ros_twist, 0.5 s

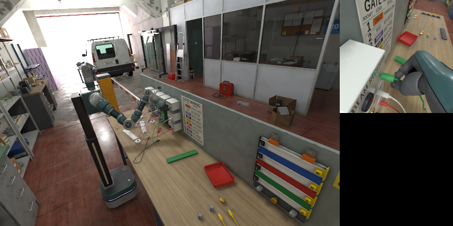R 573 -469 1153, 48 -5 -88, 0 -100 5, 0, tips 13 43 125, 17 51 126, 7 43 64, -9 41 57, -22 41 52. Base. Camera -4 -1667 1763, 40 81 -44, 86 -49 -11

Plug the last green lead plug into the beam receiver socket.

twist: {linear: {x: 0.002, y: 0.002, z: -0.001}, angular: {x: 0.00, y: 0.00, z: 0.00}}
gripper: {position: 0.000}
thumb: {thumb_x: 0.000, thumb_y: 0.002, thumb_z: 0.000}
index: {index_x: 0.000, index_y: 0.000, index_z: 0.000}
middle: {middle_x: 0.000, middle_y: 0.002, middle_z: -0.002}
ring: {ring_x: -0.001, ring_y: 0.003, ring_z: -0.002}
little: {little_x: 0.000, little_y: 0.000, little_z: 0.000}
cmd_vel: {linear: {x: 0.000, y: 0.000}, angular: {z: 0.000}}
